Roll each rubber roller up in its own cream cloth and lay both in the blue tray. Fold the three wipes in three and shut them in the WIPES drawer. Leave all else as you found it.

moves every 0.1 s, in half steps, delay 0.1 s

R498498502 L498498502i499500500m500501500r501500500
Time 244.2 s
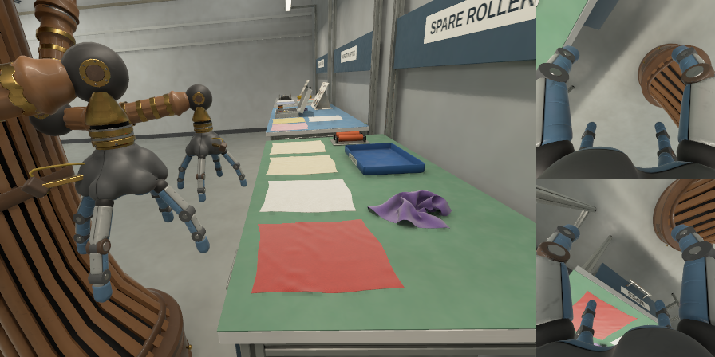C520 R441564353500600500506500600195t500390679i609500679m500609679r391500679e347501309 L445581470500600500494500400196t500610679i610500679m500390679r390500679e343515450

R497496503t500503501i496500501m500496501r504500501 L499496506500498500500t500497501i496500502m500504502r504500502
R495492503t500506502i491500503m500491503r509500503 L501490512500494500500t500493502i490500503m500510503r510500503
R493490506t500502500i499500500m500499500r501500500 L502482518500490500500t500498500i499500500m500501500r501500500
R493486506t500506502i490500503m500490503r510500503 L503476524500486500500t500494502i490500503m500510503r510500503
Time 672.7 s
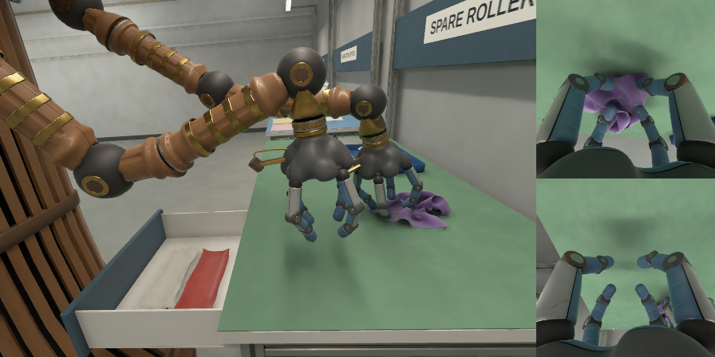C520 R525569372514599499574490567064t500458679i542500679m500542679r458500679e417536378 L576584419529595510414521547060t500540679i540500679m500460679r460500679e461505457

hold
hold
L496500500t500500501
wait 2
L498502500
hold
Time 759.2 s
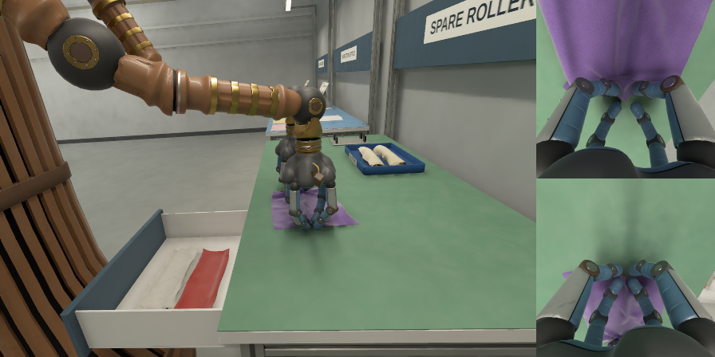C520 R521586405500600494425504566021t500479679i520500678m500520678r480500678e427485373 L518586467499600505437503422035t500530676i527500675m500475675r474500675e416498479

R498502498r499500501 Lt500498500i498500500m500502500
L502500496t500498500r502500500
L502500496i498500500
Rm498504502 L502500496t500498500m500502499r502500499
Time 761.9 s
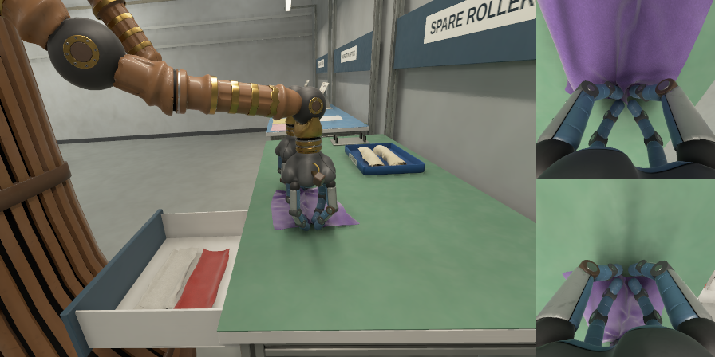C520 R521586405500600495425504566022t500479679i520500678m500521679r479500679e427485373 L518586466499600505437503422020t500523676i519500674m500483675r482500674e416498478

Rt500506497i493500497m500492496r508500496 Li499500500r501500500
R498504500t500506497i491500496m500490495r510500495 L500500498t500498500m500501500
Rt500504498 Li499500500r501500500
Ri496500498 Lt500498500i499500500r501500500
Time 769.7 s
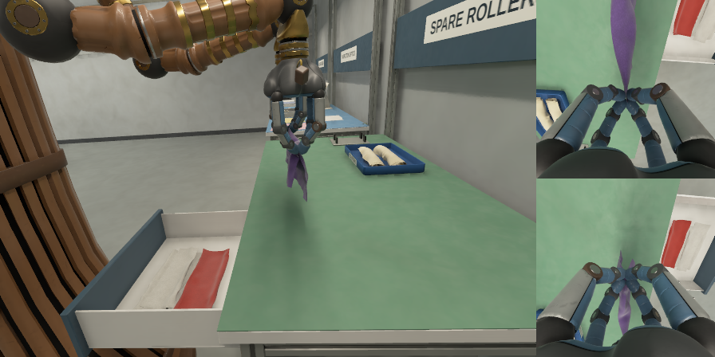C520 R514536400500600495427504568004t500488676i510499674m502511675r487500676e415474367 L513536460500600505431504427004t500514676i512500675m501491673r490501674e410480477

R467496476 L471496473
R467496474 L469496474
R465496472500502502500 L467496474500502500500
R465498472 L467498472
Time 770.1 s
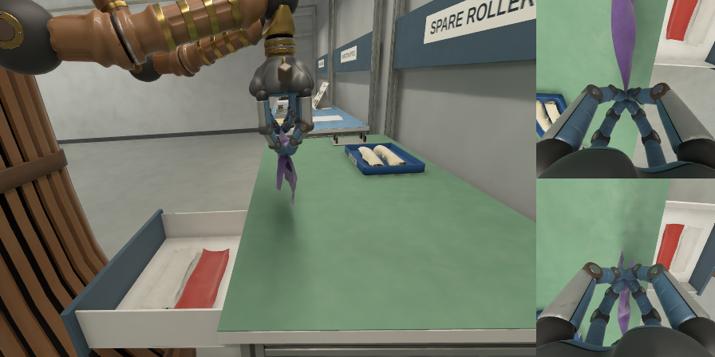C520 R507535394501600495427504569004t500488676i510499674m502511675r487500676e408478364 L506535454500600505431504428004t500514676i512500675m501491673r490501674e405482475

R465498474498502500500 L467496472500502500500
R463498474498502500500 L465498472
R463498476 L465498474
R463498476500502500500 L465498476502502502500
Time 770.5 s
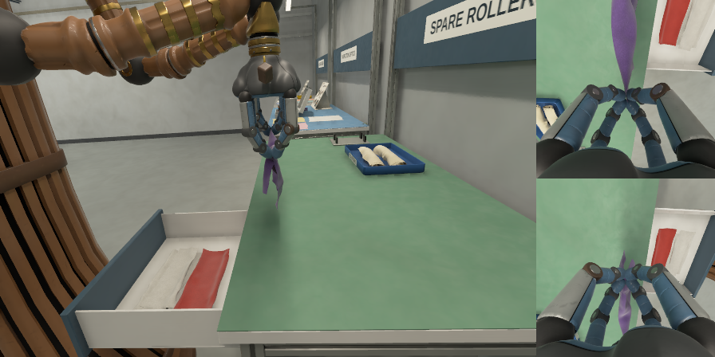C520 R500535389500600495428504570004t500488676i510499674m502511675r487500676e400482361 L500534448501600505430504429004t500514676i512500675m501491673r490501674e399484472

R463498476 L465498478
R463500478 L465500478500502500500
R459502480500502502500 L461502478
R457504480 L459504478500502500500
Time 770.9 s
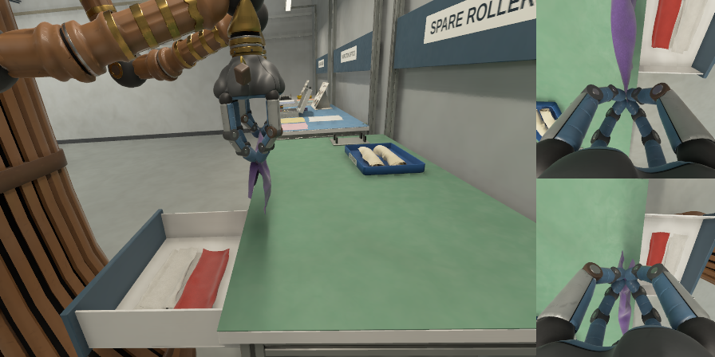C520 R492534383501600495429504570004t500488676i510499674m502511675r487500676e392484358 L493534443500600505429504430004t500514676i512500675m501491673r490501674e394486470

R455506480 L457506480
R455508480500502500500 L457508480
R455510482 L457512482
R457514484 L461514484500502500500
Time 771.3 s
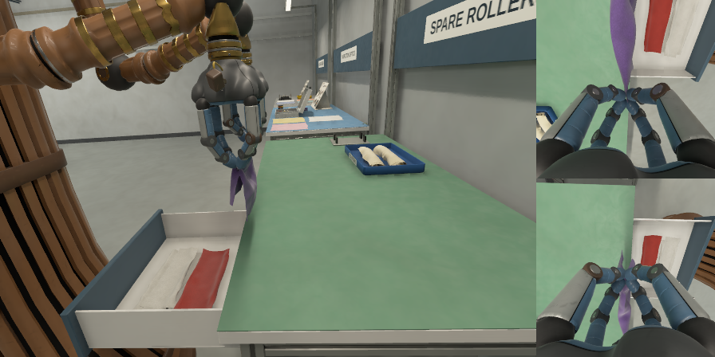C520 R482536378500600495430504571004t500488676i510499674m502511675r487500676e383487355 L483536438500600505428504431004t500514676i512500675m501491673r490501674e386487468

R463516486 L467516486
R467516488498502502500 L471516489
R474516491 L478518495500502500500
R480520495 L482522497
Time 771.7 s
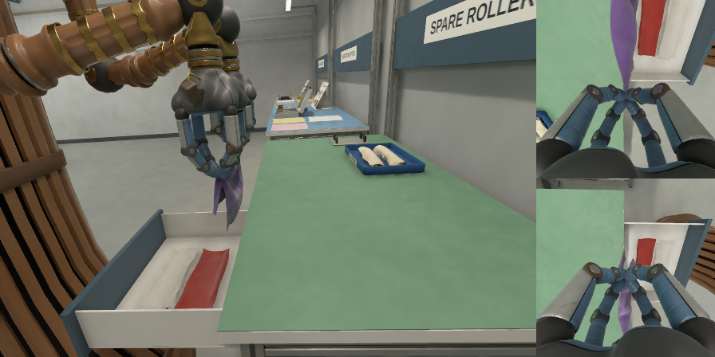C520 R474539375500600495431504572004t500488676i510499674m502511675r487500676e375488353 L476540435501600505428504431004t500514676i512500675m501491673r490501674e379488466

R484526499 L486528497
R486534499 L488536499
R488540499 L490542501
R492544498 L492542500
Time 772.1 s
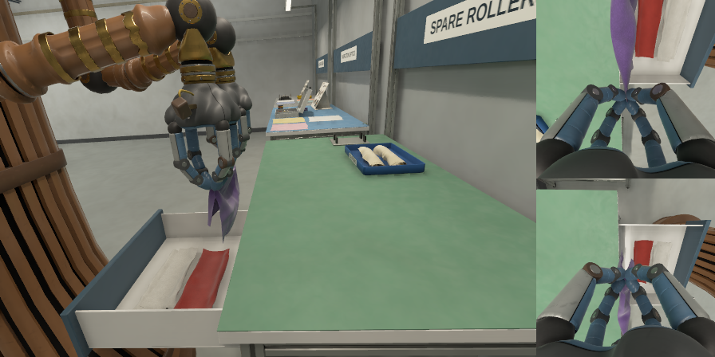C520 R470545374499600494431503572004t500488676i510499674m502511675r487500676e371488352 L473546434500600505427504432004t500514676i512500675m501491673r490501674e375488465

R492544500 L494540500
R494542500 L494538500
R494538500 L494536500
R496534500 L496534500
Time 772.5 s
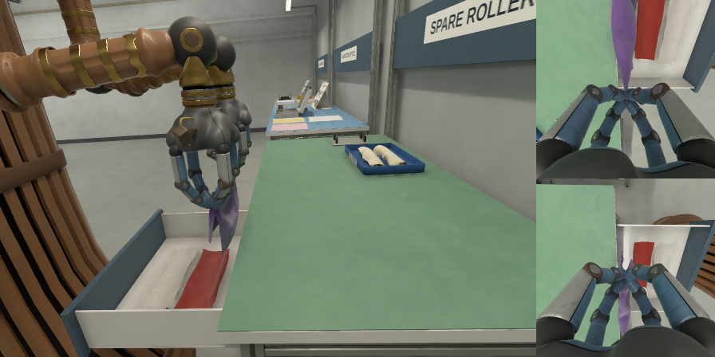C520 R469555374499600494431503572004t500488676i510499674m502511675r487500676e369488351 L472556434500600505427504432004t500514676i512500675m501491673r490501674e373488465

R496530500 L496530500
R496528500 L496528500
R496526500 L498526500
R498524500 L496522500
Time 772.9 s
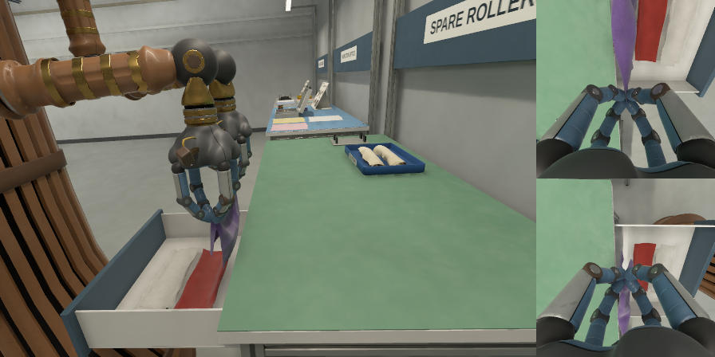C520 R469563374499600494431503572004t500488676i510499674m502511675r487500676e369488351 L471563434500600505427504432004t500514676i512500675m501491673r490501674e372488465

R498520500 L498518500
R498518500 L498518500
R498516500 L498514500
R498512500 L498510500
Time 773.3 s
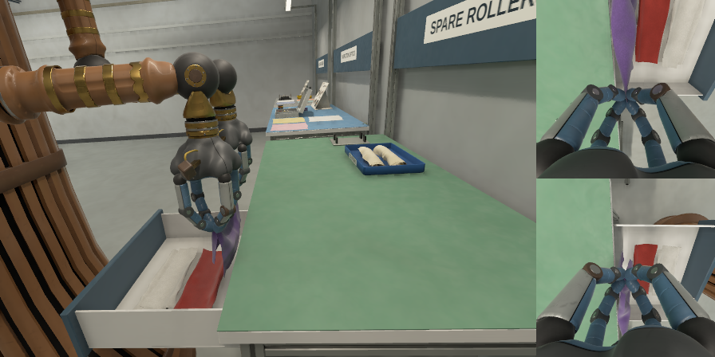C520 R469568374499600494431503572004t500488676i510499674m502511675r487500676e369488351 L471568434500600505427504432004t500514676i512500675m501491673r490501674e373488465

L498506500
R498500500
R498500500500500498500
hold
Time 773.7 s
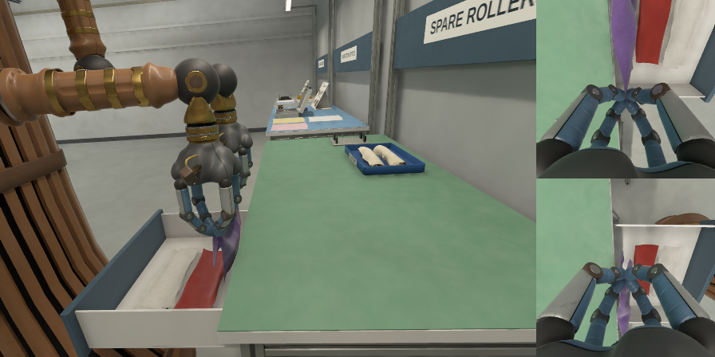C520 R469570374499600494431504572004t500488676i510499674m502511675r487500676e369488351 L471569434500600505427504432004t500514676i512500675m501491673r490501674e373488465

R498498500
hold
hold
L498500502
R498498502
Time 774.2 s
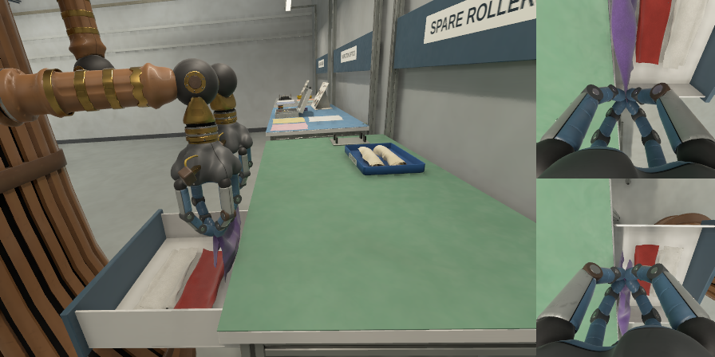C520 R469570374500600494431504572004t500488676i510499674m502511675r487500676e369488351 L471569434501600505427504432004t500514676i512500675m501491673r490501674e373488465

hold
hold
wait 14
R498504500 L498504500
R496512500 L496512500
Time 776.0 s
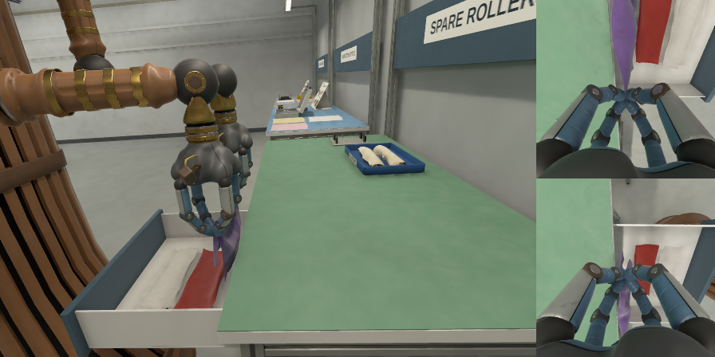C520 R469570375500600494431504572004t500488676i510499674m502511675r487500676e369488351 L471570434501600505427504432004t500514676i512500675m501491673r490501674e373488465

R494518500 L494518500
R492520500 L492520500
R488524501 L488522501
R486526501 L486524501
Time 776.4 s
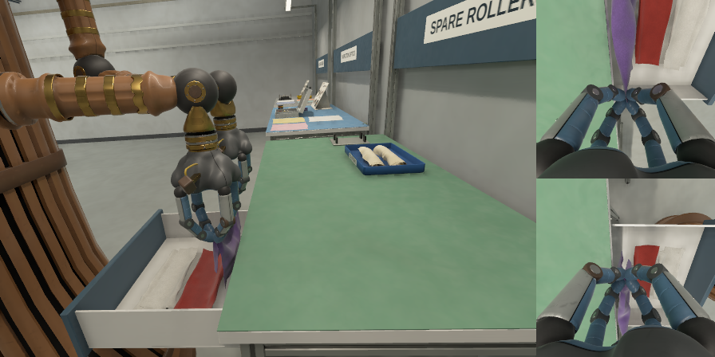C520 R468573375500600494431504572004t500488676i510499674m502511675r487500676e369488351 L470573434500600505427504432004t500514676i512500675m501491673r490501674e372488465

R484524499 L484524501
R484522499 L482524499
R482520501 L478520499500498500500
R476520501 L476518501
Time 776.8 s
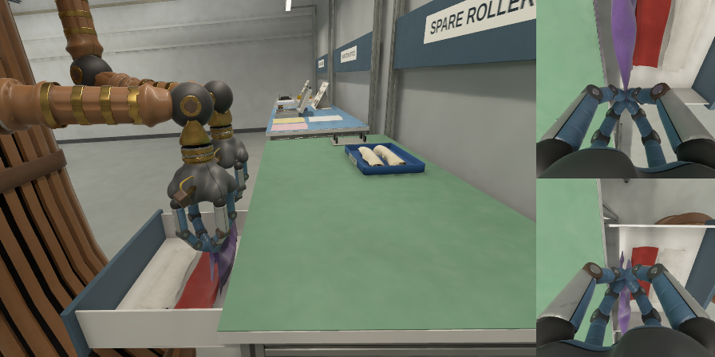C520 R465579374500600494431504572004t500488676i510499674m502511675r487500676e367488351 L467579434500600505427504432004t500514676i512500675m501491673r490501674e370488465

R472518501 L474518501500500500500
R472518501 L472518501
R472516501 L472518501
R472516501 L474516501e477498489
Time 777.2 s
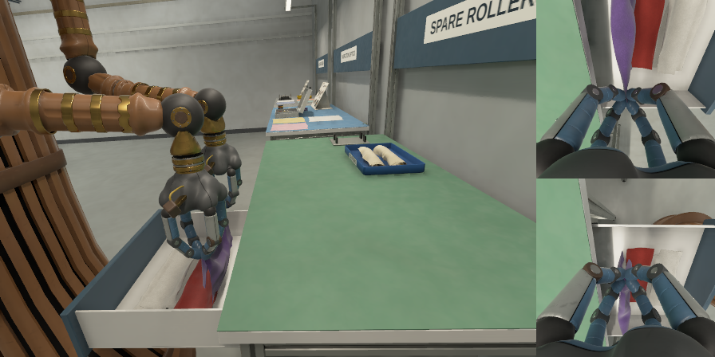C520 R459584375500600494431504572004t500488676i510499674m502511675r487500676e363489350 L461584435500600505427503431004t500514676i512500675m501491673r490501674e366488464

R472516501 L472516501
R474516501 L472516501
R472516501 L472516501
R472514501 L472514501
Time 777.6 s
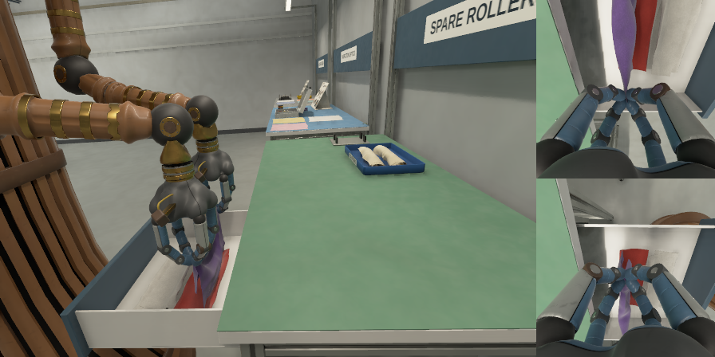C520 R454588375500600494431504572004t500488676i510499674m502511675r487500676e359488349 L456588435500600505427503431004t500514676i512500675m501491673r490501674e361488462

R474512501 L476512501
R478512501 L478512501
R482510501 L482508501
R486506501 L486506501
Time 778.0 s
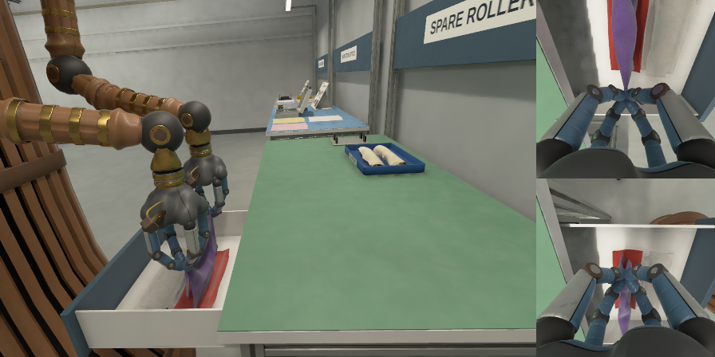C520 R449591375500600494431504572004t500488676i510499674m502511675r487500676e355488348 L451591435500600505427504431004t500514676i512500675m501491673r490501674e357487461

L492502500
hold
hold
hold
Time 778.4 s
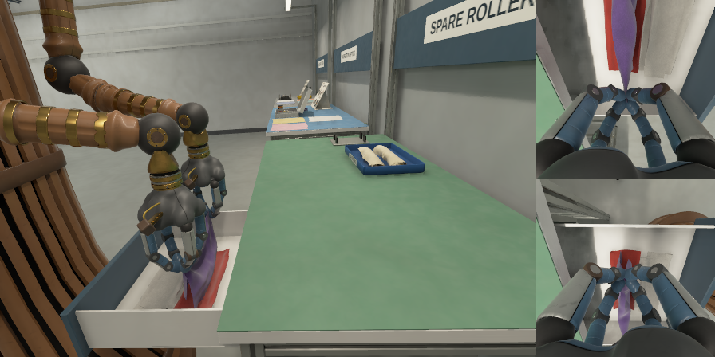C520 R447591375500600494431504572004t500488676i510499674m502511675r487500676e354488347 L450591435500600505427504431004t500514676i512500675m501491673r490501674e355487461

hold
hold
hold
hold
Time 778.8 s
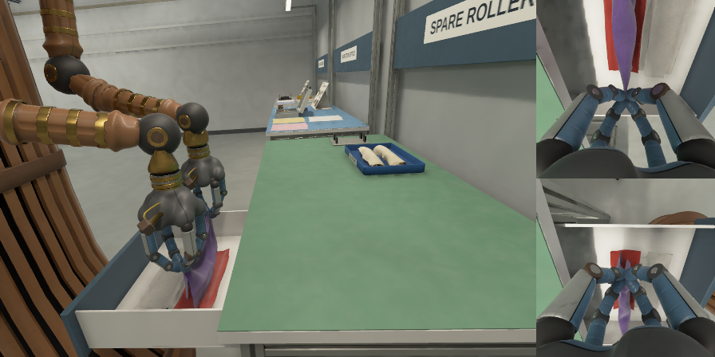C520 R448591375500600494431504572004t500488676i510499674m502511675r487500676e354488347 L450591435500600505427504431004t500514676i512500675m501491673r490501674e355487461

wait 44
Rr514500492
hold
hold
hold
hold
hold
hold
hold
hold
hold
hold
hold
hold
hold
hold
hold
hold
hold
hold
hold
hold
hold
hold
hold
R498498500 L498498500
R498490502 L498490500
R498482502m498488493 L498482500
R498474500t500507496 L498476500
R500470500 L500472500
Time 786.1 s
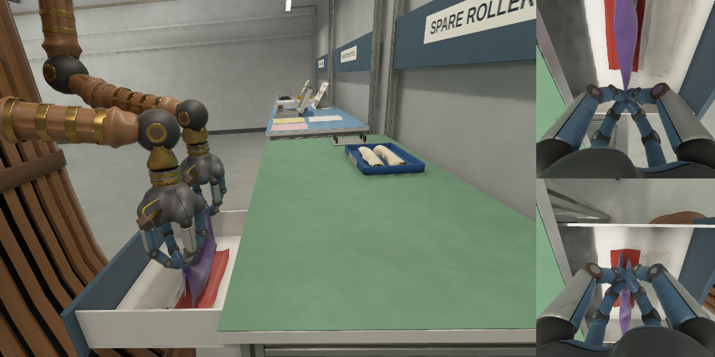C520 R447589375500600494431504572003t500488675i510499674m502511675r487500676e353488347 L449589435500600505427504431004t500514676i512500675m501491673r490501674e354487460

R500468500 L502466500
R502464500500500502500 L502462500
R504460500 L504460500
R504456500 L504458502
